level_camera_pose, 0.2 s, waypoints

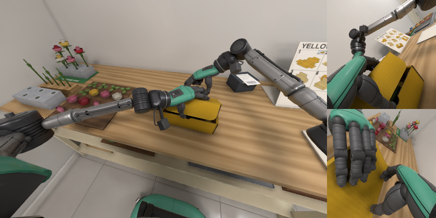R 147 330 417, -6 100 -4, -95 -4 32, 71, tips 14 4 125, 22 90 125, 6 90 125, -10 41 65, -22 39 59. L 113 316 309, 54 81 23, -75 58 -31, 96, tips 18 10 122, 21 -106 124, 4 -106 125, -13 -107 122, -28 -104 102. Base. Camera 1275, -3 72 69, 100 4 0
R537582354494600496405496532071t500500500i500500500m500500500r500500500l500500500 L528579327554581523425558469096t500500500i500500500m500500500r500500500l500500500 B500500500

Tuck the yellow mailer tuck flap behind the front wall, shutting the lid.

R537585354496600495405498531071t501500500i502500500r500500499 L528579328554581523425558470096t493497500i501501501l500501501
